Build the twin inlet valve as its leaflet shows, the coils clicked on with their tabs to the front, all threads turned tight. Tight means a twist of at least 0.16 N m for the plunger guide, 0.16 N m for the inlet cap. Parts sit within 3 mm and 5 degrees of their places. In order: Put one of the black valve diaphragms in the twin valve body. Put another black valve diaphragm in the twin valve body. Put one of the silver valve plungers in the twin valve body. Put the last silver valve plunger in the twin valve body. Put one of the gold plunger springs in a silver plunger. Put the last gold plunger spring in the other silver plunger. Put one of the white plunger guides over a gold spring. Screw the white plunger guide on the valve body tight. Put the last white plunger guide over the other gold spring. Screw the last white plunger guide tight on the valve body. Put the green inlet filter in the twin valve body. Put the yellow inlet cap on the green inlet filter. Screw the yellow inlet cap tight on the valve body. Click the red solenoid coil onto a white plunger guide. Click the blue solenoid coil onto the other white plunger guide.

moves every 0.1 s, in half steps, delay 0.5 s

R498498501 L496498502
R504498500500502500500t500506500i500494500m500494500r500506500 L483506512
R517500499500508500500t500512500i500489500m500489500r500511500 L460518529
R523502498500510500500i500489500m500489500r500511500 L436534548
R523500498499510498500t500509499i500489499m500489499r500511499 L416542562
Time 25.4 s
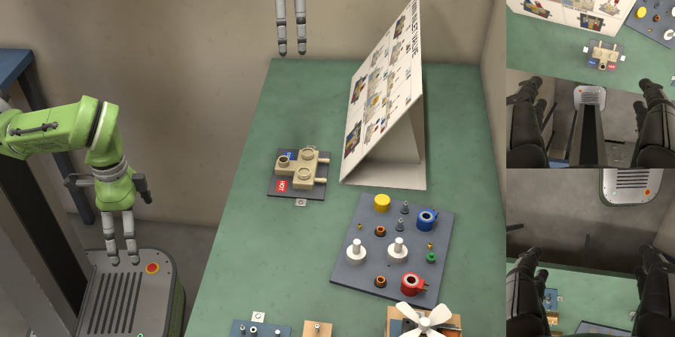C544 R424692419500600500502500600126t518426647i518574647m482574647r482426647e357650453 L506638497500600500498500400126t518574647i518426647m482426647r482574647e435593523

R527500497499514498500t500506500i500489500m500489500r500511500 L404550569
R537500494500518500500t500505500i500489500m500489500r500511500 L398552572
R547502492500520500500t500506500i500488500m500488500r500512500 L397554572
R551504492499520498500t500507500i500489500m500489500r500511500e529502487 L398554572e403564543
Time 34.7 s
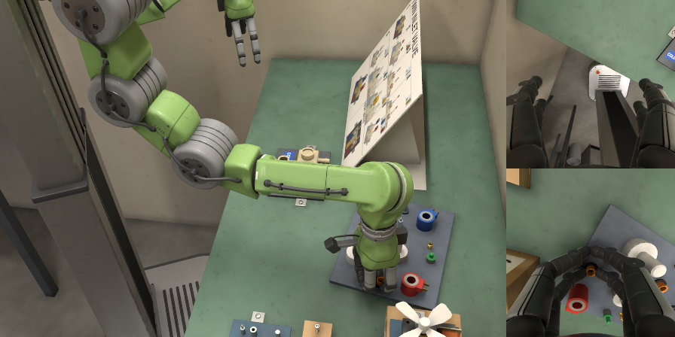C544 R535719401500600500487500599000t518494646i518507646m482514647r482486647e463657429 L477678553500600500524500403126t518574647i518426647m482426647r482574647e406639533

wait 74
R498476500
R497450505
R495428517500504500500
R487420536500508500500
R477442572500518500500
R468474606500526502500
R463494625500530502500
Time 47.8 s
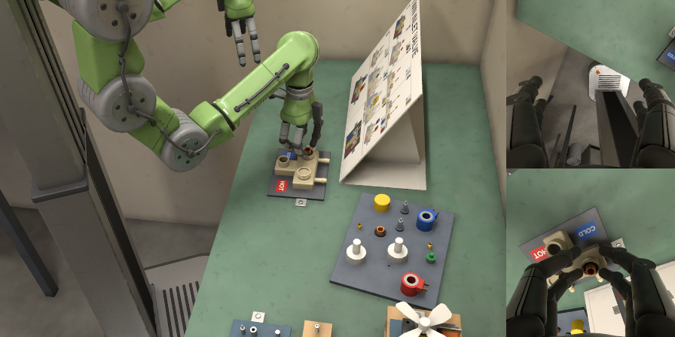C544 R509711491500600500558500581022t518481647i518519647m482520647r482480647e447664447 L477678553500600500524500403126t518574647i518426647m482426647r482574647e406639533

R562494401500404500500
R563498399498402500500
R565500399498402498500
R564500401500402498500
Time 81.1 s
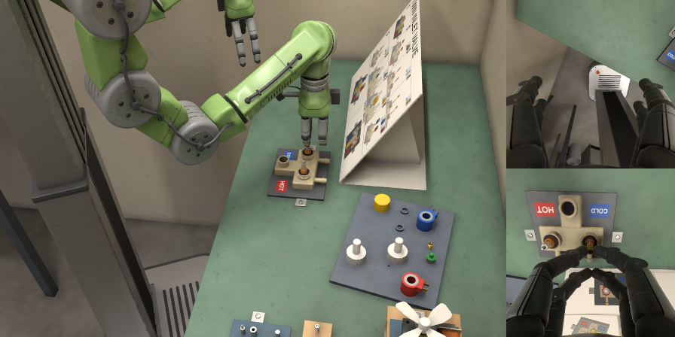C544 R516704488500600500516500599006t518489647i518512647m482508646r482494647e453662449 L477678553500600500524500403126t518574647i518426647m482426647r482574647e406640533

Rt500500499i500500499r500496500
Rm500501500
hold
hold
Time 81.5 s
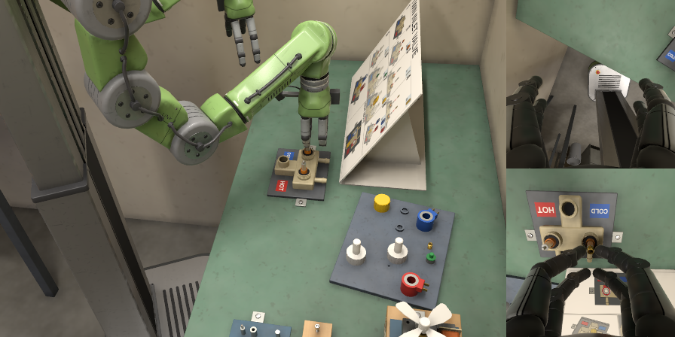C544 R516704488500600500516500599014t518485647i518515647m482512646r482490647e453662449 L477678553500600500524500403126t518574647i518426647m482426647r482574647e406640533

hold
R501478492
R507460479500504498500
R526466443499512494500
R542484406496520490500
R551494385496522488500
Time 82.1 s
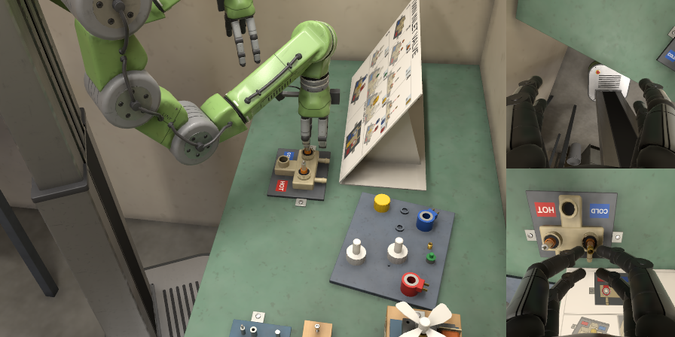C544 R516704488500600500516500599015t518485646i518516646m482515646r482485647e453662449 L477678553500600500524500403126t518574647i518426647m482426647r482574647e406640533

R556496378496524486500
R560496379494526487500
R567496384492526487500
R576496391492524487500
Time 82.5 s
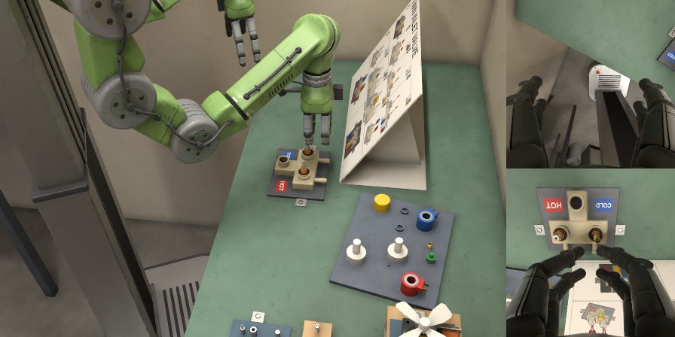C544 R519699483502600500520500598015t518485646i518516646m482515646r482485647e453660448 L477678553500600500524500403126t518574647i518426647m482426647r482574647e406640533

R585496398492524487500
R593498405492526487500
R595498408492526487500
R596498412492524487500
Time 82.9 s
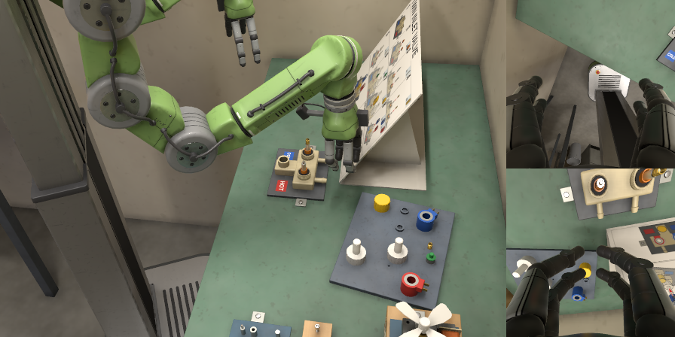C544 R533698455511599496539500592015t518485646i518516646m482515646r482485647e456661443 L477678553500600500524500403126t518574647i518426647m482426647r482574647e407640533

R591502419492522489500
R564518444493516491500
R534532470
R511526490497502496500
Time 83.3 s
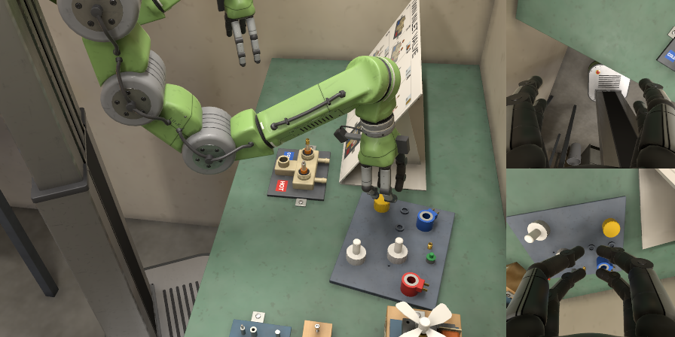C544 R552698433517598488555500584015t518485646i518516646m482515646r482485647e469658439 L477678553500600500524500403126t518574647i518426647m482426647r482574647e406640533

R502508500499502496500
hold
hold
hold
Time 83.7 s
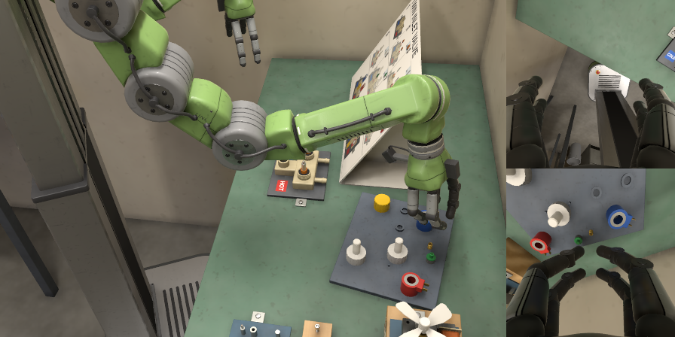C544 R568699419521596481565501576015t518485646i518516646m482515646r482485647e479654436 L477678553500600500524500403126t518574647i518426647m482426647r482574647e406640533

hold
hold
hold
R498498500
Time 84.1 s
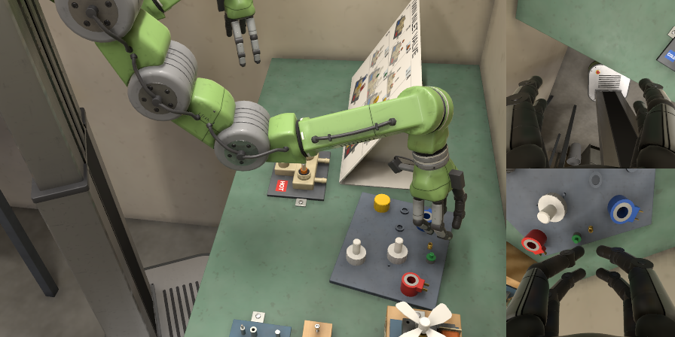C544 R570703418522596480567500575015t518485646i518516646m482515646r482485647e480654436 L477678553500600500524500403126t518574647i518426647m482426647r482574647e406640533

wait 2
R498522500500506500500
R498544500500510500500
R498556498
R500554500
R498542500
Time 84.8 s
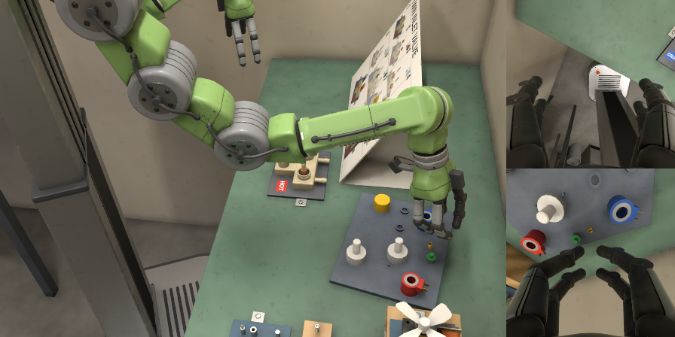C544 R570703418522595480567500575015t518485646i518516646m482515646r482485647e480654436 L477678553500600500524500403126t518574647i518426647m482426647r482574647e406640533

R498526500
R496512501
R498502500
hold
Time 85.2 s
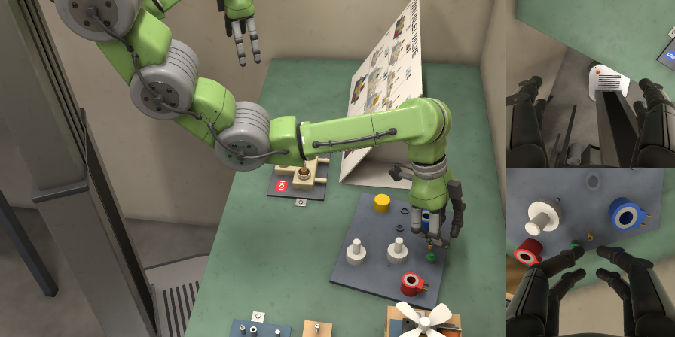C544 R570711418521596479570500572015t518485646i518516646m482515646r482485647e480655436 L477678553500600500524500403126t518574647i518426647m482426647r482574647e406640533

R498498500
Rt500502500i500498500m500498500r500503500
Rt500504500i500496500m500496500r500505500
Ri500496500m500496500
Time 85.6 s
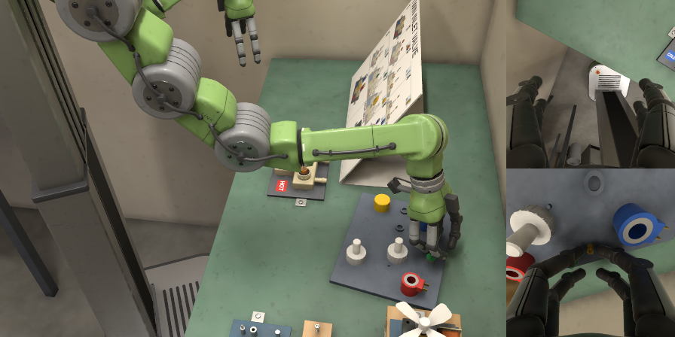C544 R570718418521596479570500572015t518485646i518516646m482515646r482485647e480655436 L477678553500600500524500403126t518574647i518426647m482426647r482574647e406640533

Rt500504500i500496500m500496500r500505500
Rt500504500i500496500m500496500r500505500
Rt500504500i500495500m500496500r500505500
Rt500499500i500501500m500495500r500505500
Rm500495500
Rt500503499i500496498m500498499r500503499
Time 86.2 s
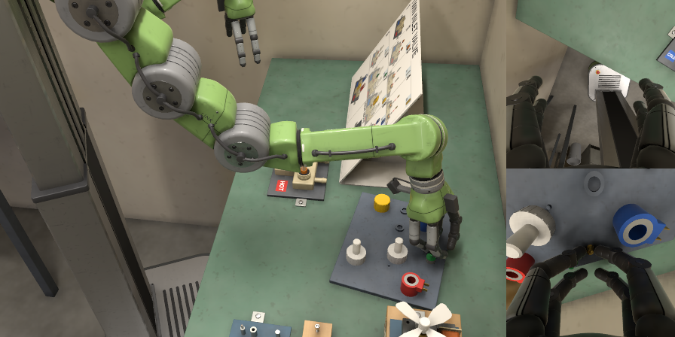C544 R570718418521596479570500572009t518488646i518513646m482512646r482488647e480655436 L477678553500600500524500403126t518574647i518426647m482426647r482574647e406640533

Rt500507498i500490497m500494497r500507496
hold
hold
Ri500492497
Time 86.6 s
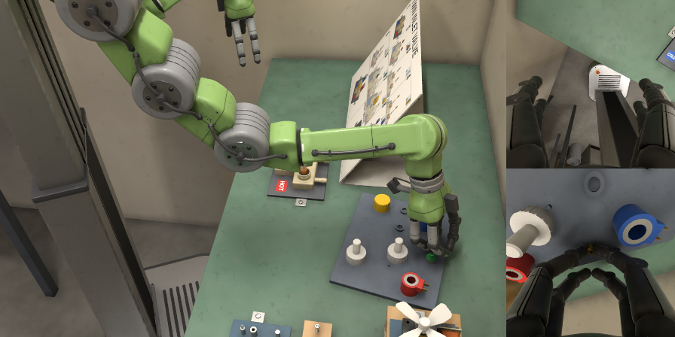C544 R570718418521596479570500572006t518489647i518512647m482508647r482493647e480655436 L477678553500600500524500403126t518574647i518426647m482426647r482574647e406640533

hold
R498486500
R498462500
R496434503
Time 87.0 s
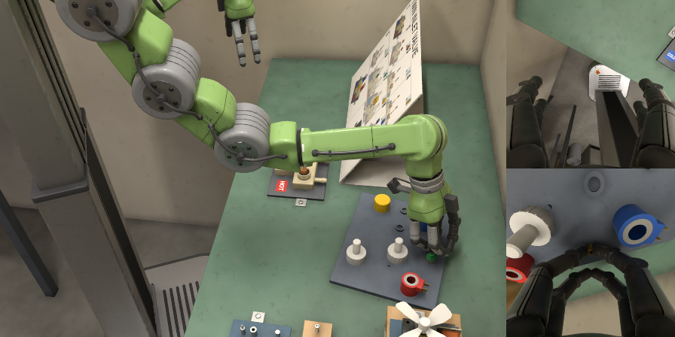C544 R570718418521596479570500572005t518490647i518511647m482507646r482495646e480655436 L477678553500600500524500403126t518574647i518426647m482426647r482574647e406640533

R493410505
R473412522500498500500
R441436552500494502500
R415466578500490502500
R403486590498486502500
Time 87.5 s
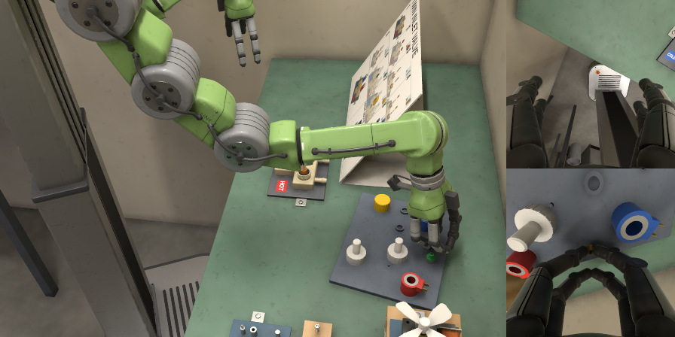C544 R570715418521595479570500572005t518490647i518511647m482507646r482495646e479655436 L477678553500600500524500403126t518574647i518426647m482426647r482574647e406640533

R395498595498486502500
R395502595500486502500
R395504595500486502500
R397504593500486502500
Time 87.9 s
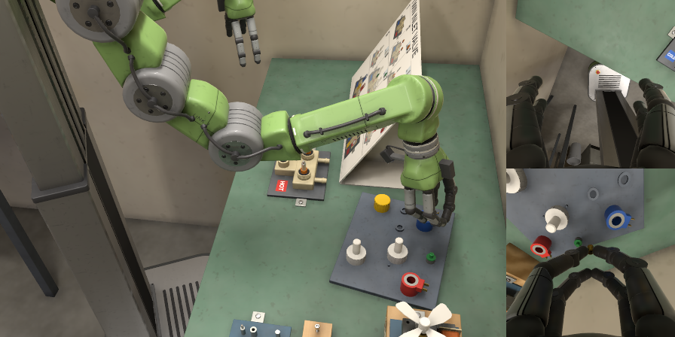C544 R562697425522595480567500574005t518490647i518511647m482507646r482495646e471658439 L477678553500600500524500403126t518574647i518426647m482426647r482574647e406640533

R397502593502486502500
R397502593502488502500
R409502581500488502500
R431502561500490502500
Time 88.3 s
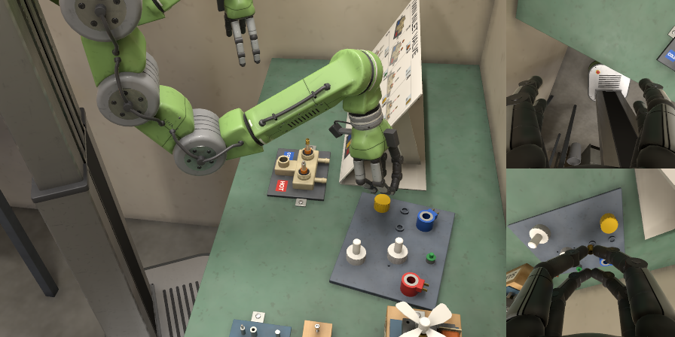C544 R543696442524595482561500580005t518490647i518511647m482507646r482495646e456662442 L477678553500600500524500403126t518574647i518426647m482426647r482574647e406640533

R457502537
R480502515
hold
hold
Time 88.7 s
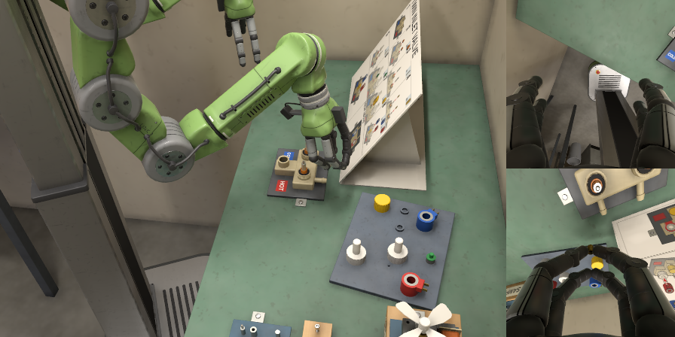C544 R522697462526595484552500585005t518490647i518511647m482507646r482495646e440664441 L477678553500600500524500403126t518574647i518426647m482426647r482574647e407640534

hold
R498514500
R498530498
R500530498500498500500
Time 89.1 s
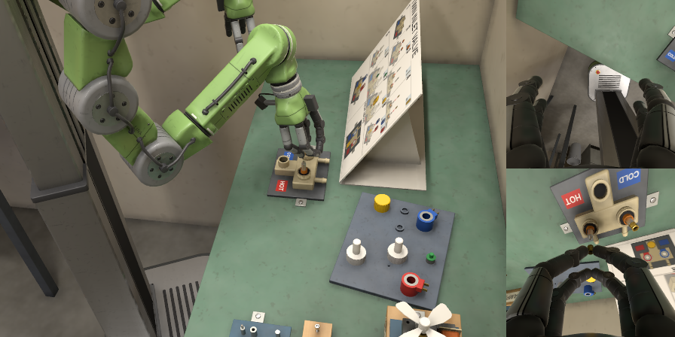C544 R512697471526595485549500587005t518490647i518511647m482507646r482495646e436664439 L477678553500600500524500403126t518574647i518426647m482426647r482574647e407640534

R500520498
R498510500
hold
hold
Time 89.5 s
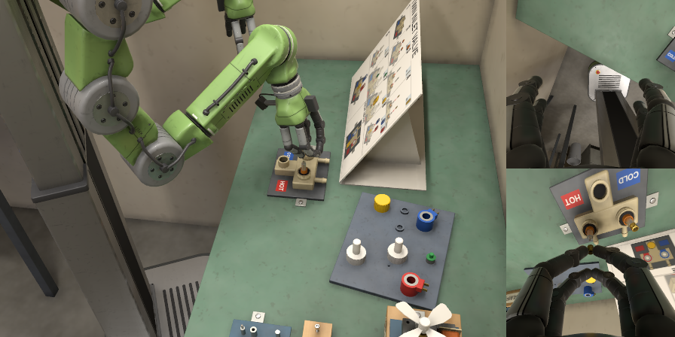C544 R512699471525596485549500587005t518490647i518511647m482507646r482495646e436665439 L477678553500600500524500403126t518574647i518426647m482426647r482574647e407640533

hold
R498500498
Rt500504498i500494497m500496498r500504498
Rt500501499i500498499m500499499r500501499
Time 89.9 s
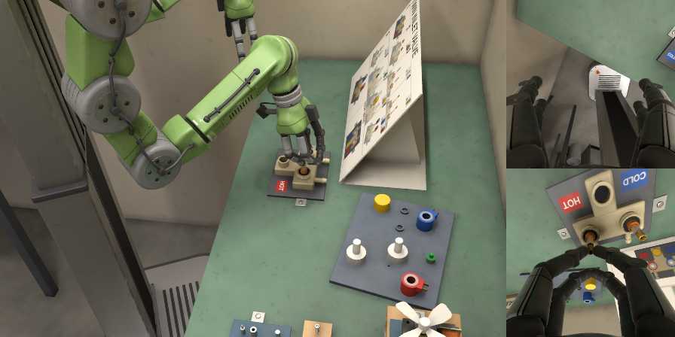C544 R512703471525596485548501588005t518490647i518511647m482507646r482495646e435665439 L477678553500600500524500403126t518574647i518426647m482426647r482574647e407640533

Rt500499500i500501500m500501500r500499500
Rt500499500i500501500m500501500r500499500
Rt500498500i500502500m500502500r500498500
Rt500497500i500503500m500503500r500498500
Rt500495500i500505500m500506500r500493500
Rt500497500i500503500m500506500r500493500
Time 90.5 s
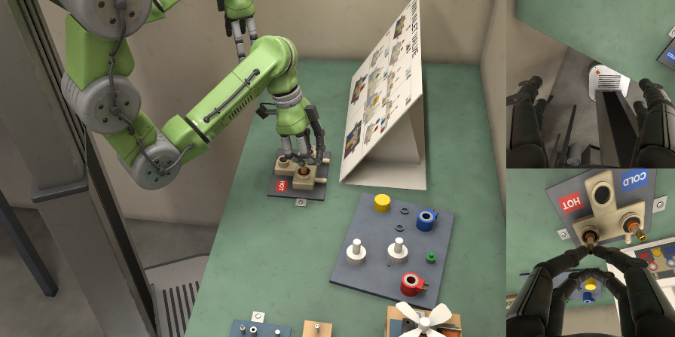C544 R512703471526596486548500588006t518489647i518511647m482507646r482494646e435665438 L477678553500600500524500403126t518574647i518426647m482426647r482574647e407640533

hold
hold
Rr500498501
hold
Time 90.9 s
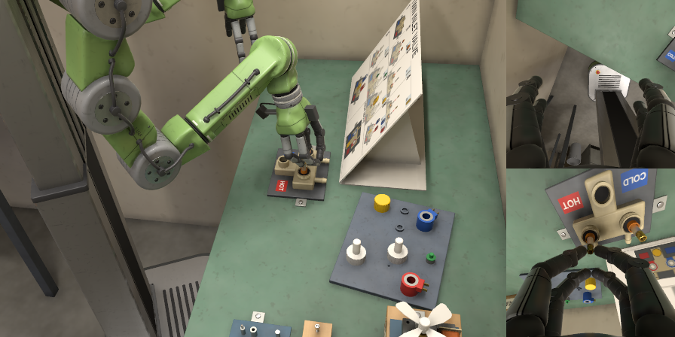C544 R512703471525596486548500588010t518487647i518513647m482509646r482492646e435665438 L477678553500600500524500403126t518574647i518426647m482426647r482574647e407640534

hold
hold
hold
hold
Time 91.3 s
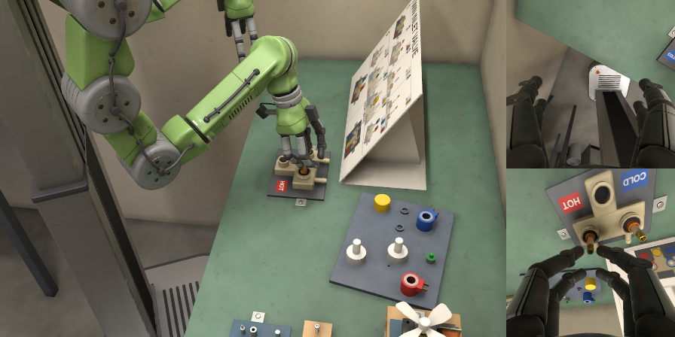C544 R512703471525596486548500588016t518484647i518516647m482515646r482486646e435665438 L477678553500600500524500403126t518574647i518426647m482426647r482574647e407640533

hold
hold
hold
hold
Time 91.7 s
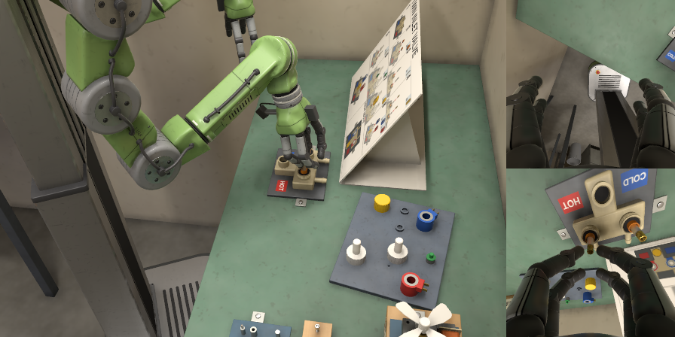C544 R512703471525596486548500588016t518484647i518516647m482515646r482484647e435665438 L477678553500600500524500403126t518574647i518426647m482426647r482574647e407640533

hold
hold
hold
R501478494t500495500i500505500m500506501r500495500
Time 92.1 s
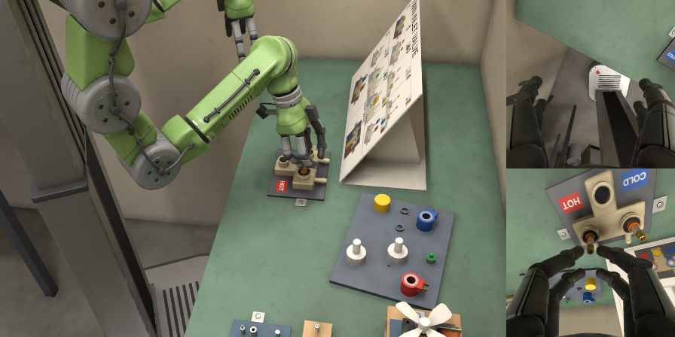C544 R512703471525596486548500588016t518484647i518516647m482515646r482484647e435665438 L477678553500600500524500403126t518574647i518426647m482426647r482574647e407640533

R505462481502498502500t500492500i500508500m500509501r500492500
R518468445505492507500
R530484406506486513500m500505500
R537496383506482515500
R540502377507482517500
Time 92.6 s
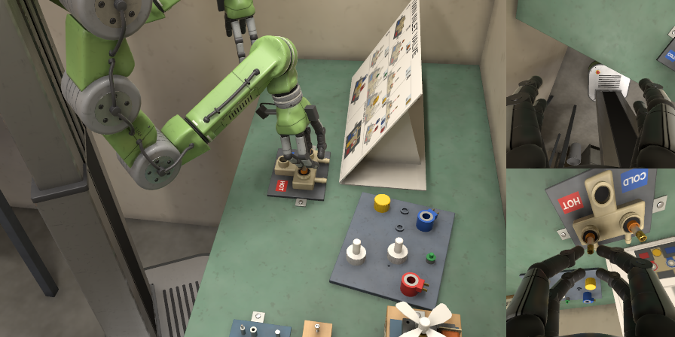C544 R512702470525596486548500588017t518483647i518517647m482516646r482484647e435665439 L477678553500600500524500403126t518574647i518426647m482426647r482574647e407640533

R542502376507482517500
R542502376505482517500
R540504378503482518500
R536510389502484516500
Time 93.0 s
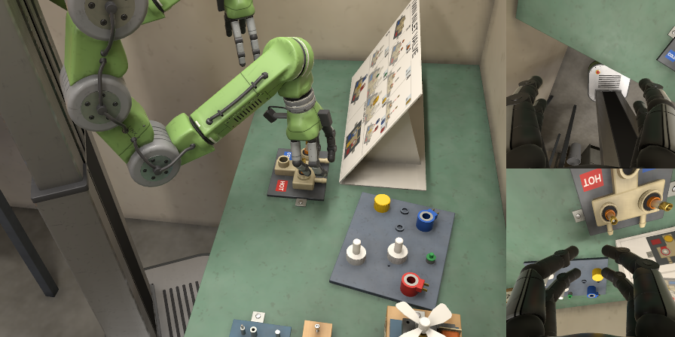C544 R517697457520598491542500591031t518476647i518523647m482523647r482477647e436664439 L477678553500600500524500403126t518574647i518426647m482426647r482574647e407640533

R525524423502488510500
R512536460499494506500
R502526486
R498508498
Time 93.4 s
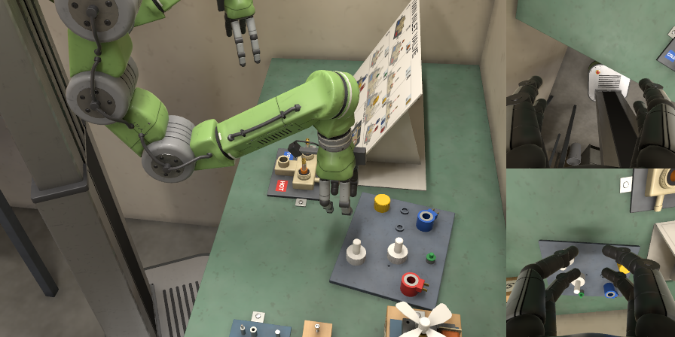C544 R526698428506600499527499596031t518476647i518524647m482524647r482477647e450660437 L477678553500600500524500403126t518574647i518426647m482426647r482574647e407640533

hold
hold
R500520502
R500542500
